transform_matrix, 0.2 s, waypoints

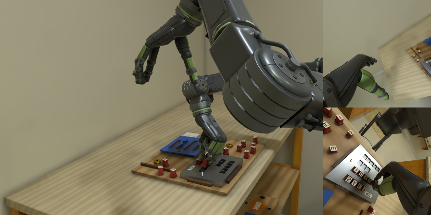R 441 -5 63, 28 22 -93, -96 15 -25, 1, tips 15 36 124, 16 59 125, 7 45 63, -10 42 56, -22 42 51. L 443 254 369, 0 0 -100, -100 0 0, 96, tips 15 12 123, 21 -106 124, 4 -106 125, -13 -107 122, -28 -104 102. Base. Camera 147 936 515, 40 -87 -27, -91 -41 -5
right matrix: -0.083 -0.955 0.283 0.441 -0.963 0.150 0.222 -0.005 -0.255 -0.254 -0.933 0.063; gripper: 0.001; thumb: 0.015 0.036 0.124; index: 0.016 0.059 0.125; middle: 0.007 0.045 0.063; ring: -0.010 0.042 0.056; little: -0.022 0.042 0.051
left matrix: 0.000 -1.000 -0.002 0.443 -1.000 0.000 0.000 0.254 0.000 0.002 -1.000 0.369; gripper: 0.096; thumb: 0.015 0.012 0.123; index: 0.021 -0.106 0.124; middle: 0.004 -0.106 0.125; ring: -0.013 -0.107 0.122; little: -0.028 -0.104 0.102
base: 0.000 0.000 0.000

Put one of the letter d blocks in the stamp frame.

right matrix: -0.106 -0.959 0.262 0.441 -0.958 0.170 0.233 -0.007 -0.268 -0.226 -0.937 0.057; gripper: 0.000; thumb: 0.016 0.047 0.121; index: 0.017 0.048 0.122; middle: 0.007 0.044 0.064; ring: -0.011 0.042 0.056; little: -0.021 0.041 0.052
left matrix: 0.000 -1.000 -0.001 0.443 -1.000 0.000 0.001 0.254 -0.001 0.001 -1.000 0.369
